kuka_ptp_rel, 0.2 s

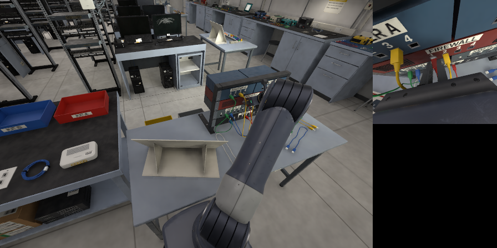R joints 54 50 60 47 50 -79, 549 -458 232, 70 0 -71, 0 -100 1, 13. Torso joints 525. Base. Head -20 45. Camera 16 124 753, 66 -24 -71, -34 -94 0

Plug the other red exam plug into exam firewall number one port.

PTP_REL {A1 -0.34, A2 0.31, A3 -0.61, A4 -0.25, A5 -0.04, A6 0.58}
GRIP(0.5)
